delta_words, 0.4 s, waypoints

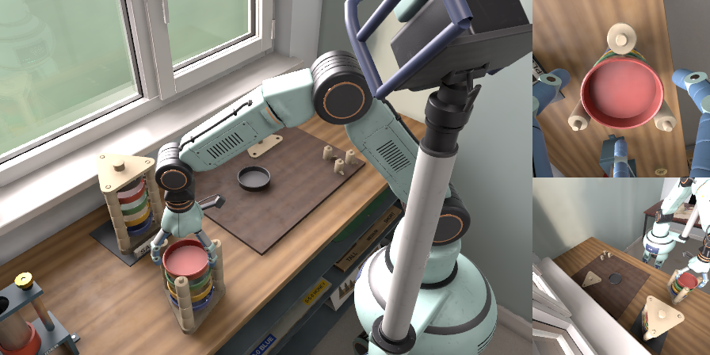R -169 827 681, -1 100 1, -2 1 -100, 123, tips 0 -70 147, 61 35 147, -60 34 147. Base. Camera 1041, 1 66 75, 100 -2 0

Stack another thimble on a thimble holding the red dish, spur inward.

R right 49 up 24 away 58 cw 6 tipright 1 close 30t500513500i484491500m516491500 B500500500
